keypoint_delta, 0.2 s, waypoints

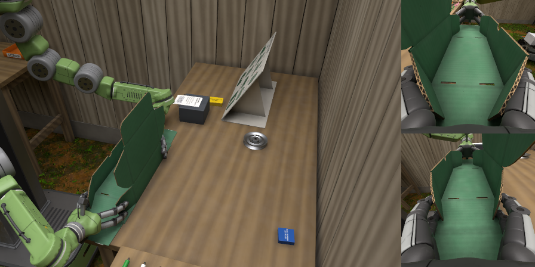R -296 828 696, 28 34 90, 96 0 -30, 118, tips 18 -69 147, 18 66 149, -18 65 149, -18 -66 149. L -216 834 962, -26 38 -89, -96 0 28, 126, tips 19 83 140, 18 -84 139, -18 -83 140, -18 83 140. Base. Camera 1640, 0 61 79, 100 0 0

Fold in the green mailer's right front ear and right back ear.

R500500502523501493479502505t500508502i500489502m500491502r500512502 L499500500505501499497501502t500499501i500504502m500518507r500482507 B500500500
